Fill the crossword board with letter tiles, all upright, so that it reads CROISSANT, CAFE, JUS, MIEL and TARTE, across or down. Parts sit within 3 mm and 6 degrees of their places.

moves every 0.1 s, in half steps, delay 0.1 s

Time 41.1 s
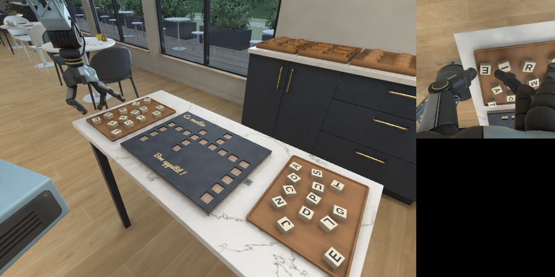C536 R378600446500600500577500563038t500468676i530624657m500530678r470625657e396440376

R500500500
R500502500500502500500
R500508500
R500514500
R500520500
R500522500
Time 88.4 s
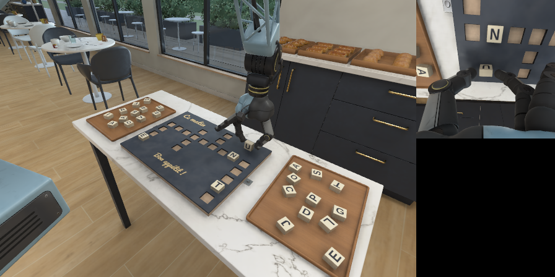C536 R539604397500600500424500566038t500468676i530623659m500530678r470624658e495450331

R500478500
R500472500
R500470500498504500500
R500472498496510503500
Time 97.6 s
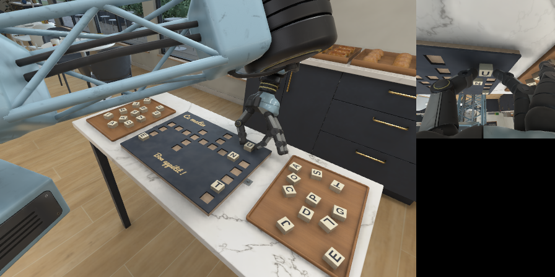C536 R540606399474587457581496442034t500470676i530614665m500527678r470615665e524505326

R503458508t500499500i500508494r500508494
R503464504506500497500i500507494r500507495
R497478496516504489500i500505496r500505496
R494492489527506481500
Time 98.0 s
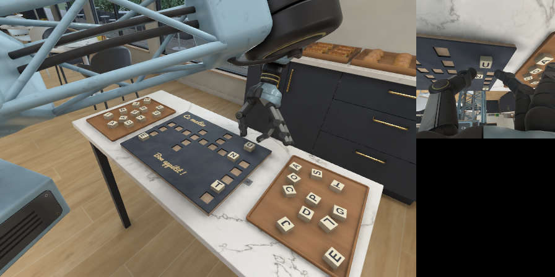C536 R541599400476588460581496441038t500468676i530623659m500529678r470624658e523501325

R493502485533506478500i500504497
R492508487537506478500i500502498
R492508487536508476500
R492506487533508478500
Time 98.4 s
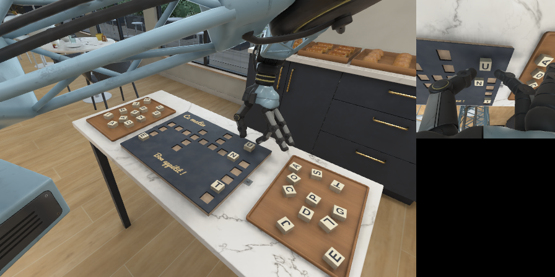C536 R540600398490598483578497437038t500468676i530624657m500529678r470624658e525490307

R493504493528504485500
R495504497519502491500
hold
hold
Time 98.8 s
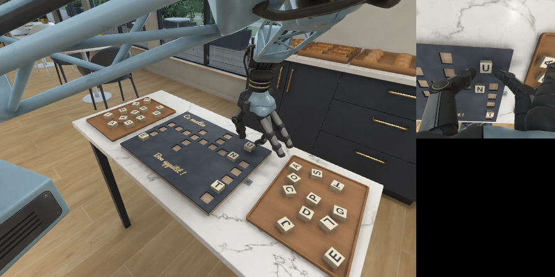C536 R539601397500600500576500435038t500468676i530624657m500529678r470624658e524483293

hold
R502512500
R504524499500498500500
R504528501
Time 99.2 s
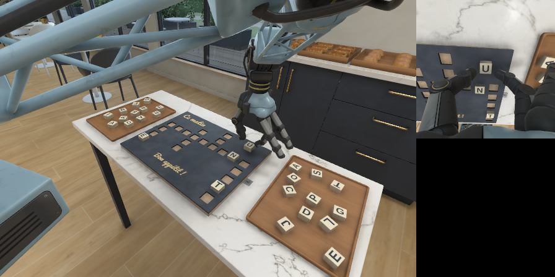C536 R539602397500600500576500435038t500468676i530624657m500529678r470624658e524484293

R502522502500498500500t500502500m500497500
R500514500t500505500m500494500
R500508498
Rt500505500m500494500
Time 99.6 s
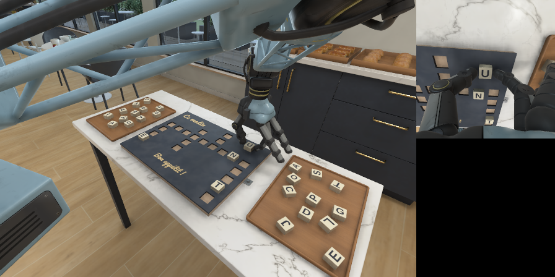C536 R539607397500600500576500436032t500471676i530624657m500526678r470624658e525487294

Rt500505500m500494500
R500500500t500501499m500498499
Rt500502499i500497503m500496498r500499501
Ri500495505r500497502
R500494500r500496503
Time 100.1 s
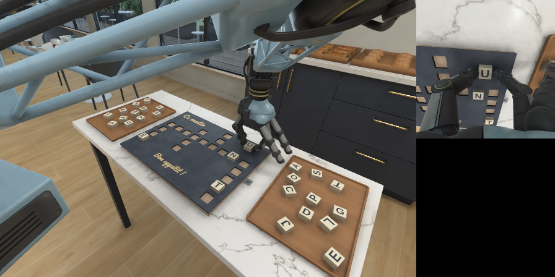C536 R539607397500600500576500436027t500473676i530623658m500523678r470624658e525487294

R498486500t500503499i500497502m500496499r500497503
R494476503i500499501r500494504e497490494
R487468506i500498501e495486497
R472466513i500496503
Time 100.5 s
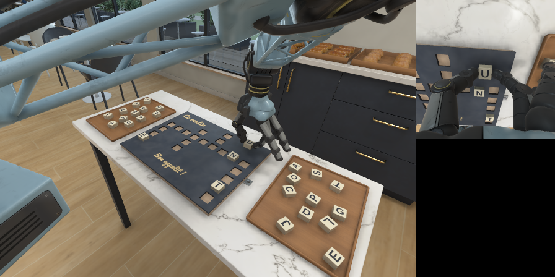C536 R539603397500600500576500435027t500473676i530620661m500523678r470618663e525486293

R453472522i500498502r500499501
R430486532500502500500i500497502
R419500538
R421512538i500499500r500499501
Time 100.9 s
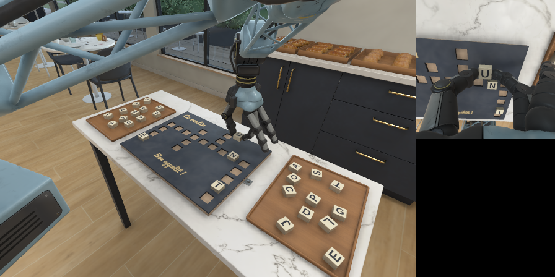C536 R527599402500600500576500435027t500473676i530616664m500523678r470615664e523481296

R434518531i500499500
R455518520500502500500
R471514511
R487508504
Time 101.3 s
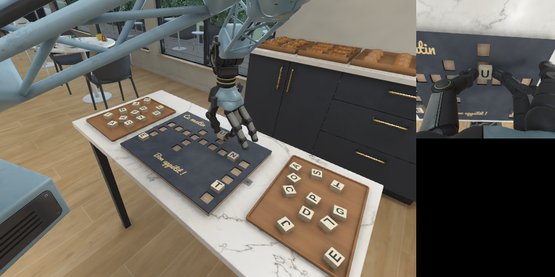C536 R515602408500600500575500434027t500473676i530614665m500523678r470615665e522480305

hold
hold
R500498500
hold
hold
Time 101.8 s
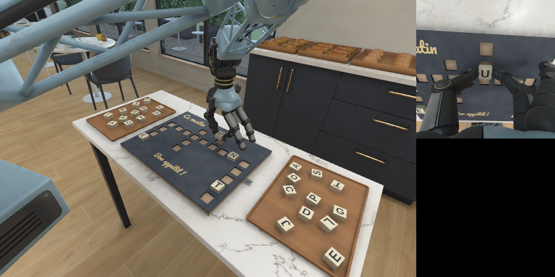C536 R514603408500600500575500434027t500473676i530614665m500523678r470615665e521480306

R500510500
R500518502t500502499m500497499
R500522502t500501500m500499500
R500518500t500499500m500501500
R498512500
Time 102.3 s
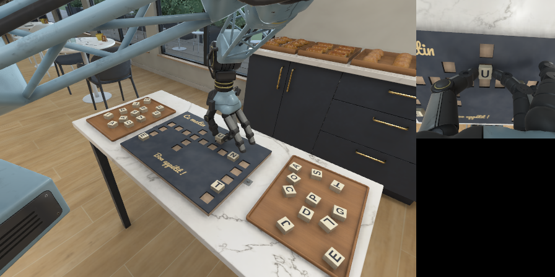C536 R514606409500600500575500434027t500473676i530614665m500523678r470615665e522482307

R498506500t500499500m500501500
Rt500498500m500501500
Rt500496500m500503500
R500500500m500504500
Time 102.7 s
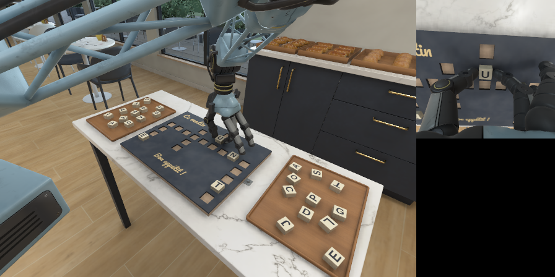C536 R514608409500600500575500434030t500472676i530614665m500525678r470615665e522483307

Rt500498500i500504498m500504500r500503498
R500498500t500499500i500507495r500507495
R500488500i500508494r500508494
R500474500i500506495r500506495e498492490
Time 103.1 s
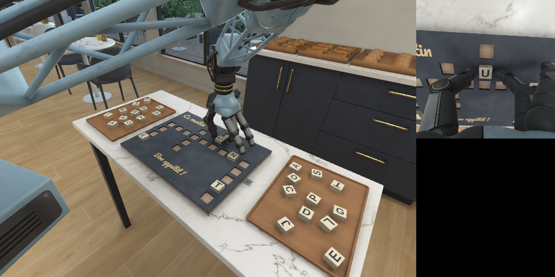C536 R514608409500600500575500434037t500469676i530617663m500529678r470618663e522483307

R502454498i500505496r500503497
R507438495r500502498
R515430491r500503498
R522432488r500504496
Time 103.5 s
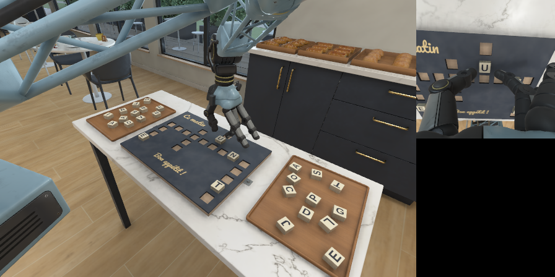C536 R514601408500600500575500434037t500469676i530624658m500529678r470622659e521478304

R526448485r500503497
R522464486
R513482492
hold
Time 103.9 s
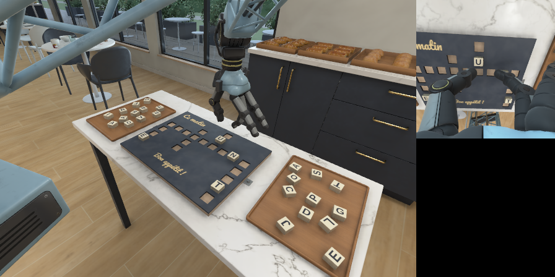C536 R519588406500600500575500434037t500469676i530625657m500529678r470625657e519473299

hold
hold
R502500500
R504502499500500498500
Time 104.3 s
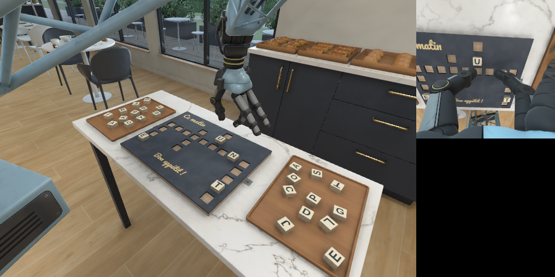C536 R520586405500600500575500434037t500469676i530625657m500529678r470625657e519472298

R508504501501500496500
R511504502501500494500
R515504504501500492500
R519506505502498489500
